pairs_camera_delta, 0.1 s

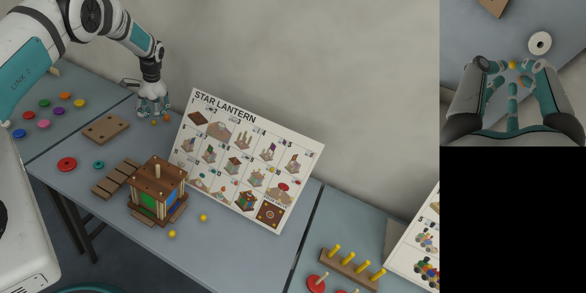R -253 -131 1072, -13 70 71, 75 -40 53, 35, tips 0 -28 147, 23 -8 147, 14 20 147, -14 20 147, -23 -7 147. Base. Camera 755, 13 -70 -70

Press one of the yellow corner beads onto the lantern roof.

position x=+0 y=+0 z=+0 grip=-18 thumb thumb_x=+0 thumb_y=+5 thumb_z=-2 index index_x=-7 index_y=+2 index_z=-4 middle middle_x=-5 middle_y=-7 middle_z=-4 ring ring_x=+5 ring_y=-7 ring_z=-4 little little_x=+8 little_y=+3 little_z=-4
